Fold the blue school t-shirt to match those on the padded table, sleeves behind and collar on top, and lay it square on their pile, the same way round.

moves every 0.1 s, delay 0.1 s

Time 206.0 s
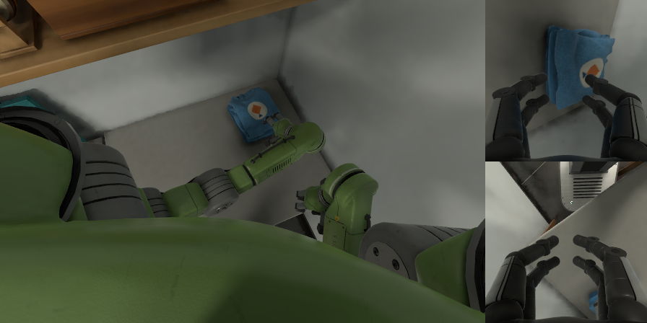C569 R551661271500600500402500520019t518482646i518518647m482518646r482482646e545621198 L527676350471578555463437569053t518535646i518465647m482466647r482534647e480624275

L486491513492500496500
L485492514491500495500
L485494515491500495500
L484496516491500496500
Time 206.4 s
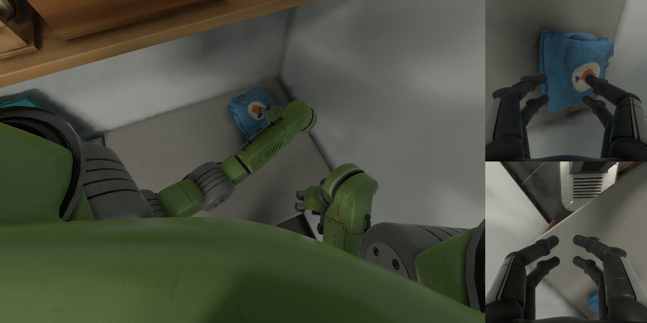C569 R551661271500600500402500520019t518482646i518518647m482518646r482482646e545621198 L522672356477586545460449576053t518535646i518465647m482466647r482534647e477622278

L483497517492500496500
L483499518492500495500
L483501518491500495500
L482503519491500496500
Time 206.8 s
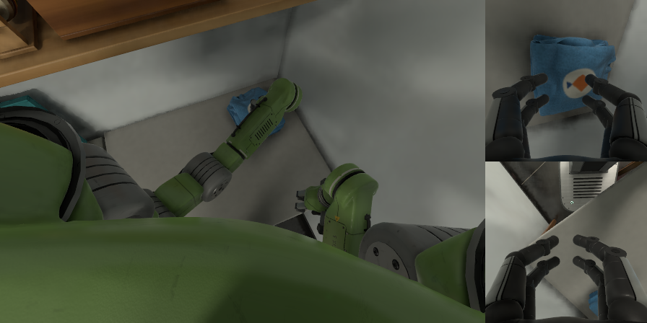C569 R551661271500600500402500520019t518482646i518518647m482518646r482482646e545621198 L515672363483593533457463582053t518535646i518465647m482466647r482534647e475620284

L482504519492500496500
Re500501500 L483505519493500496500e496491519
L483507518493500496500
L484507517494499496500
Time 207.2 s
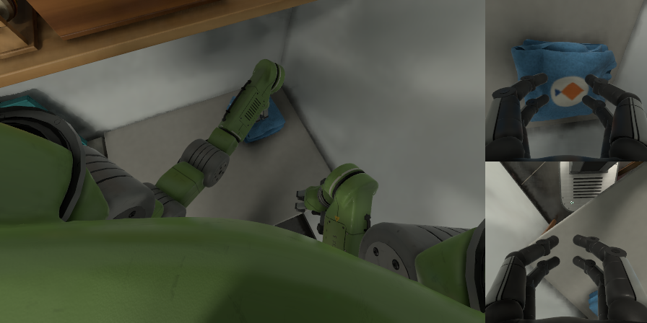C569 R551661271500600500402500520019t518482646i518518647m482518646r482482646e545621198 L508674371489597521455476586053t518535646i518465647m482466647r482534647e474617292

L484507516494500496500
L485507515495500497500
L487507514495500497500
L490508512496500497500
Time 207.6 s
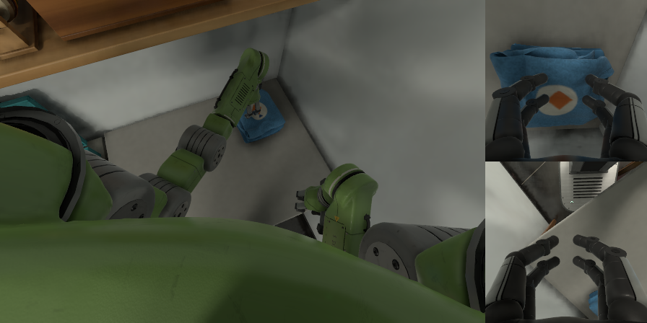C569 R551661271500600500402500520019t518482646i518518647m482518646r482482646e545622198 L502678378494599512454487588053t518535646i518465647m482466647r482534647e473614301

L493511507
L497516501
L499518498
L500519498
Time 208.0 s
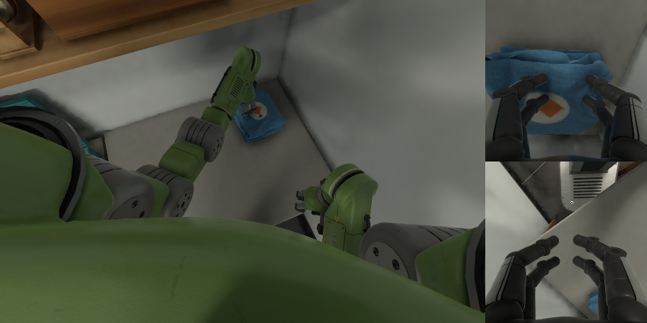C569 R551661271500600500402500520019t518482646i518518647m482518646r482482646e545622198 L499683381496600508454491588053t518535646i518465647m482466647r482534647e472614305

L500518499
L500515500500500500500
L500512499
L499511499
